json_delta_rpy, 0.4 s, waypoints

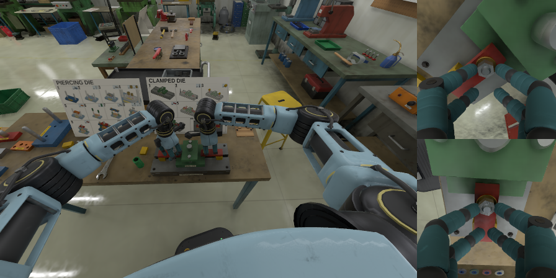R 457 -129 104, -1 -8 -100, 98 -19 0, 16, tips 18 -15 131, 19 17 131, -19 9 128, -19 -10 129. L 486 43 103, -5 7 -100, -84 -54 0, 21, tips 19 18 131, 19 -19 131, -19 -18 131, -19 18 131. Base. Camera 127 -22 624, 59 -18 -79, -28 -96 0

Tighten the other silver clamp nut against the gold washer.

{"right": {"position": {"x": -14.8, "y": 14.4, "z": -0.1}, "rotation": {"roll": 0.0, "pitch": 0.1, "yaw": -62.8}, "grip": 0.12, "thumb": {"thumb_x": 0.0, "thumb_y": 0.9, "thumb_z": 0.0}, "index": {"index_x": 0.0, "index_y": -0.9, "index_z": 0.0}, "middle": {"middle_x": 0.0, "middle_y": -0.3, "middle_z": 0.2}, "ring": {"ring_x": 0.0, "ring_y": 0.1, "ring_z": 0.1}}, "left": {"position": {"x": -0.4, "y": 0.0, "z": -0.9}, "rotation": {"roll": 0.1, "pitch": 0.1, "yaw": 0.9}, "grip": 0.00, "thumb": {"thumb_x": 0.0, "thumb_y": -10.7, "thumb_z": -4.2}, "index": {"index_x": 0.0, "index_y": 16.4, "index_z": -6.0}, "middle": {"middle_x": 0.0, "middle_y": 16.1, "middle_z": -5.9}, "ring": {"ring_x": 0.0, "ring_y": -16.1, "ring_z": -6.1}}, "base": {"forward": 0.1, "left": 0.3, "turn_left": 0.0}}
